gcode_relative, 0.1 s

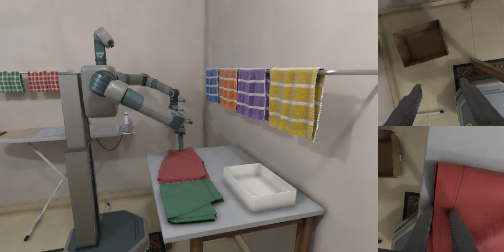R 550 61 816, 0 -14 -99, -1 -99 14, 30. L 557 344 941, 0 0 -100, -1 -100 0, 70. Base. Camera 199 -1506 1392, 25 94 -24, 97 -25 0

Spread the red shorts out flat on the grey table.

T1 G91 G1 X0.0 Y-0.9 Z-0.5 A-0.3 B-0.1 C0.0 S25.2
